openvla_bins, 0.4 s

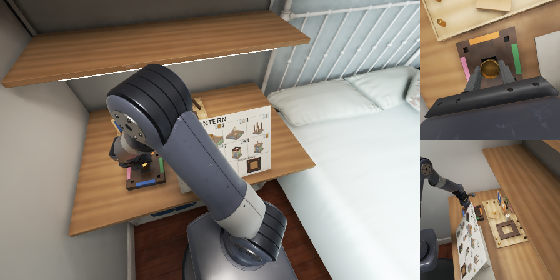R -288 97 748, -10 31 95, 96 -22 18, 40. Base. Camera 735, 0 -60 -80

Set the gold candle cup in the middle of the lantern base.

128 129 130 128 128 128 71 128 128 128
